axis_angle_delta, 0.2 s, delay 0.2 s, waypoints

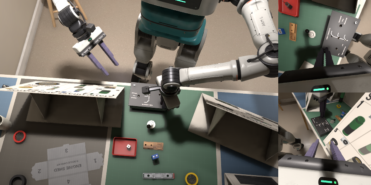R 378 -178 125, 26 65 -72, 93 -38 0, 50. L 442 82 58, 0 0 -100, -80 -60 -1, 8. Base. Camera 785 84 1023, -35 -12 -93, -31 95 0

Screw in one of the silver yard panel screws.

right position: -0.1 0.0 0.0; rotation: -0.03 0.52 -0.85 0.4
left position: 0.0 0.0 0.0; rotation: 0.00 0.01 -1.00 55.8; gripper: 0.5
base: 0.0 0.0 0.0
